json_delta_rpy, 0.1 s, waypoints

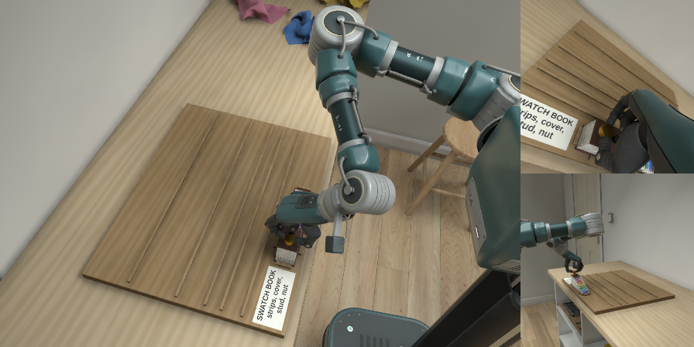R 408 35 86, -1 0 -100, 97 -23 -1, 9, tips 17 30 107, 18 63 109, 6 45 62, -11 43 55, -22 42 51. Base. Camera 442 506 815, 6 -65 -75, -98 -17 7

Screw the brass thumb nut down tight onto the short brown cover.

{"arm": {"position": {"x": 1.6, "y": 2.3, "z": 0.0}, "rotation": {"roll": 0.1, "pitch": 0.1, "yaw": 17.3}, "grip": 0.18, "thumb": {"thumb_x": 0.1, "thumb_y": -5.9, "thumb_z": 0.5}, "index": {"index_x": 0.0, "index_y": 4.8, "index_z": 0.0}, "middle": {"middle_x": 0.0, "middle_y": -0.8, "middle_z": 0.5}, "ring": {"ring_x": -0.2, "ring_y": 0.3, "ring_z": -0.2}, "little": {"little_x": 0.4, "little_y": 0.0, "little_z": 0.0}}}
